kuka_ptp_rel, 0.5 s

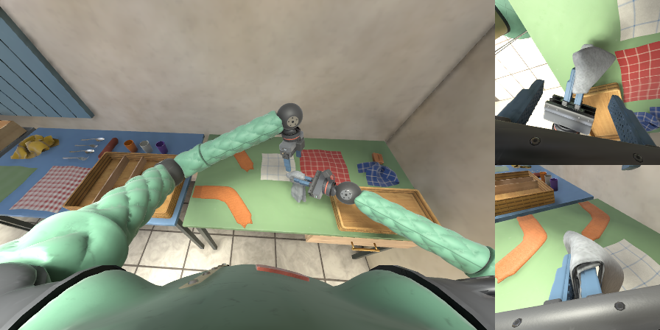R joints -7 63 -28 126 82 -15 -53, 555 -236 1019, 55 76 -36, 84 -49 24, 9. L joints 51 10 -64 107 68 -101 138, 576 -200 1121, -19 -24 -95, 80 -60 -1, 85. Torso joints 915. Base. Head 0 52. Camera 136 -6 1667, 61 0 -79, 0 -100 0

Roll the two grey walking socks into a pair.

R: PTP_REL {A1 7.03, A2 3.19, A3 -6.66, A4 0.37, A5 -13.06, A6 -3.10, A7 2.28}
R: GRIP(7.0)
L: PTP_REL {A1 0.00, A2 0.01, A3 0.01, A4 0.05, A5 0.00, A6 -0.02, A7 0.03}
